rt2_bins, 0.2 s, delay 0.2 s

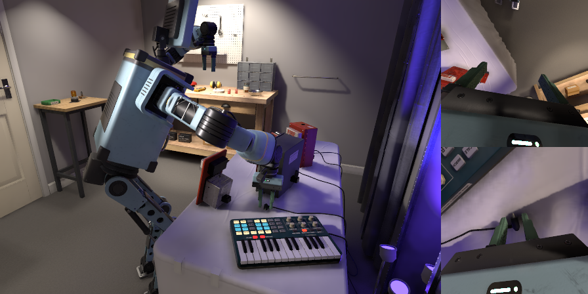R 345 -531 24, -9 -11 -99, -73 68 -1, 31. L 426 188 478, 0 0 -100, 0 100 0, 110. Base. Camera -215 -1237 597, 42 83 -36, 89 -45 1

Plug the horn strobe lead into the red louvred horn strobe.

0 128 128 128 128 128 128 197 128 128 128 128 128 128 0 128 128 128
